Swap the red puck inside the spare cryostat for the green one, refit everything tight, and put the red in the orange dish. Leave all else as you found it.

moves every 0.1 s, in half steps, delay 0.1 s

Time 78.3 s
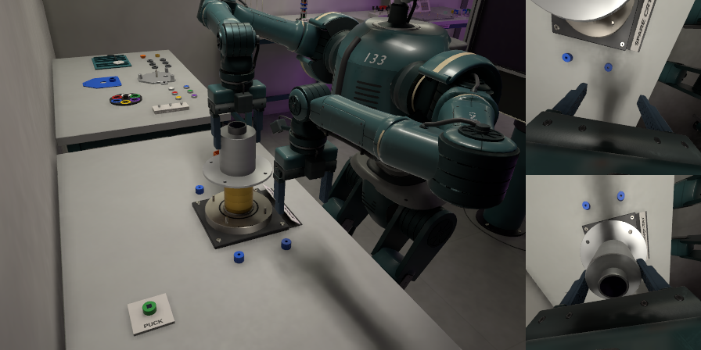C531 R488600453500600500591500541080e473544526 L523620421500600500592500540090e564561358

R442490569e495504579
R433512582e494520589
R429520585e498524589 L498498502
R431534582e503526584 L491498509
R436546576 L480496518
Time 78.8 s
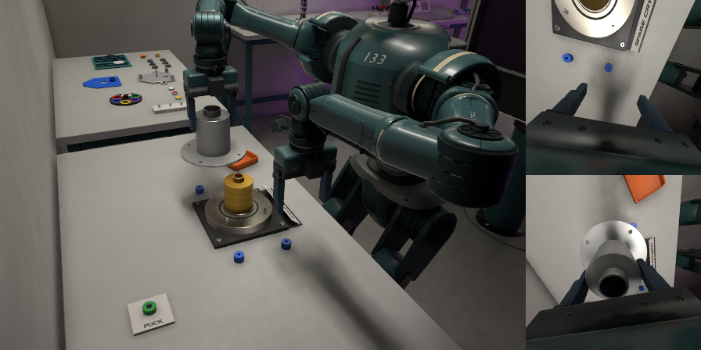C531 R472602471500600500591500541080e472547544 L522620421500600500592500540090e564561358

R440558572 L461492534
R440564572 L444488549
R440568572 L431488560
R442566567 L425490565
R449564561 L425494565
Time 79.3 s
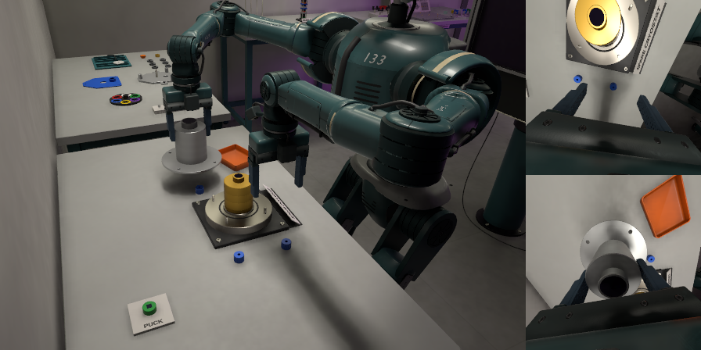C531 R456620491500600500591500541080e474557562 L509617433500600500592500540090e549560366

R456560552 L427496563
R471552535 L433496558
R487540517e503510506 L444498549e455494554
R496522504e500500500 L463498533
R500508500 L480498518
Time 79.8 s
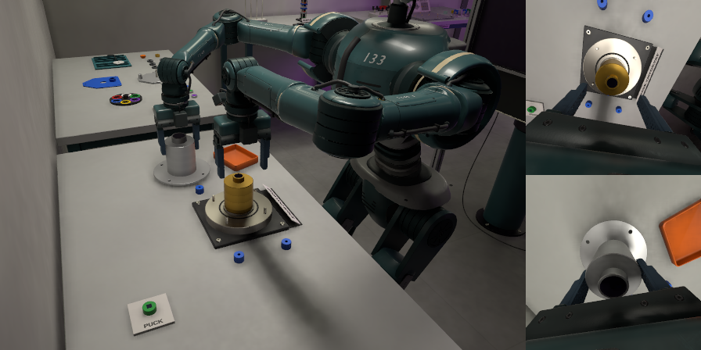C531 R448635501500600500591499541080e477564569 L491616448500600500592500540090e531559383

R500500498 L491498507
hold
hold
hold
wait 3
R502502500498500500516 L502512500
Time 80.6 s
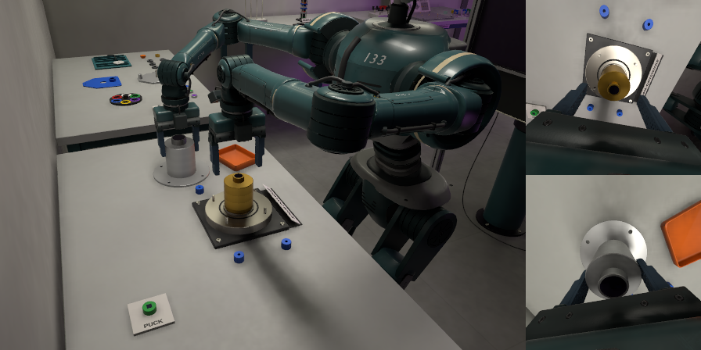C531 R448635501500600500591500541080e476564568 L489616450500600500592500540090e529558386

R502500500 L502524500
R500492500 L502538500
R500478500 L502544500
R500458500 L502546502
R500444502500504500500 L502542500
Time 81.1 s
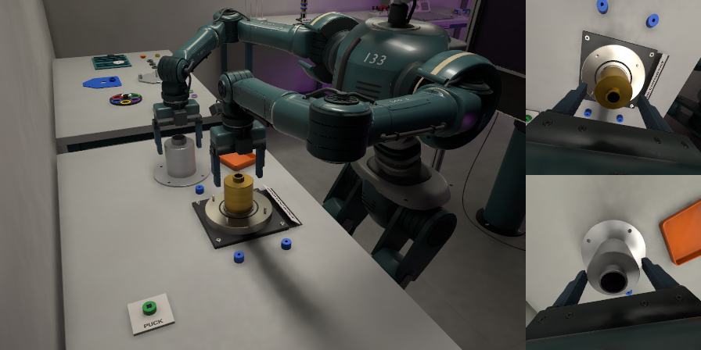C531 R448630501500600500591500541096e477563569 L490626450500600500592500540090e529564386

R500444500500520500500 L500530500
R502454500502540500460 L500518500500500500460
R500470500500568498460 L500506500500500500460
R500486500500590498460 L500502500500500500460
R500494500500602500460e500488496 L500500500500500500460
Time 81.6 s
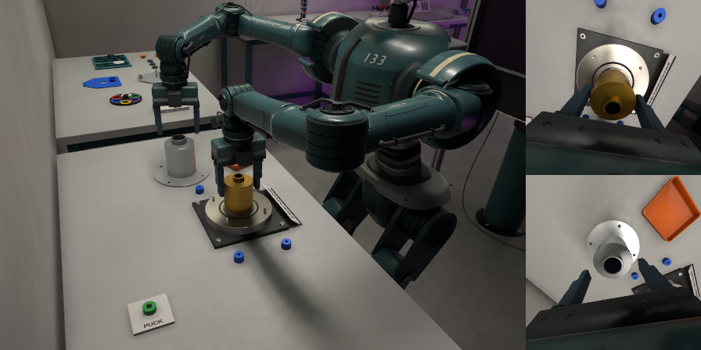C531 R448620501500600500600500503080e478559570 L490630450500600500592500540071e529566386

R500496500500606500460 L500500500500500500460
R500496500500610498460 L500500500500500500490
R500496500500610498466 L500500500500500500490
R500498500500606500500 L500500500500500500490
R500496500500606500500e502490500
